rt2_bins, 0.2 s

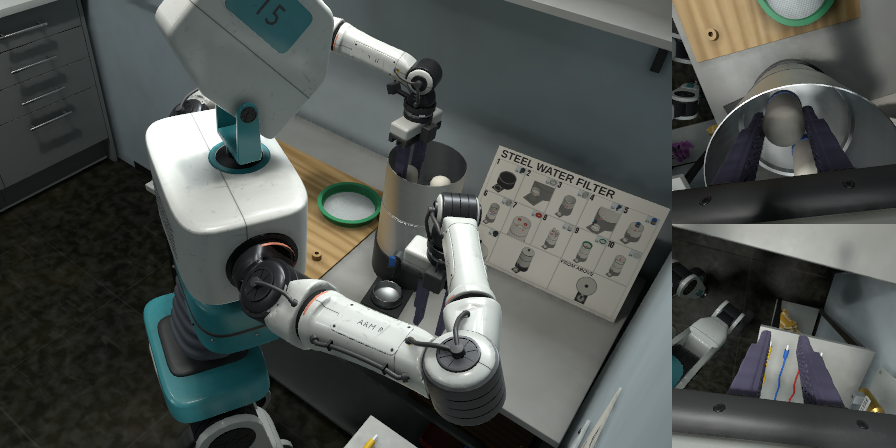R 332 -254 273, 0 0 -100, 54 -84 0, 32. L 507 143 273, -1 0 -100, 93 37 -1, 46. Base. Camera -148 -803 1119, 34 67 -66, 91 -41 5

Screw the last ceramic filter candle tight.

0 128 128 128 128 128 128 191 128 128 127 128 128 117 183 128 128 128
